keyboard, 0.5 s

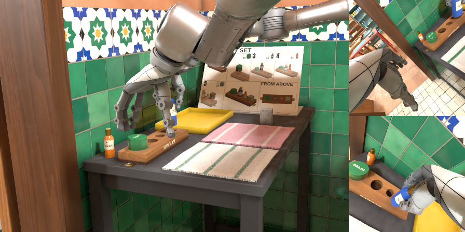R -25 241 1224, 1 100 0, -90 1 44, 32, tips 14 26 134, 26 74 135, 6 74 135, -11 47 60. L -60 209 827, 0 100 0, 79 0 -61, 104, tips 9 10 133, 25 -112 135, 6 -113 135, -11 -113 131. Base. Camera 1186, -1 22 98, 100 4 0

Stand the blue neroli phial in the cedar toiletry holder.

R> a53 f15 s58 x15 thumb 0 -1 1
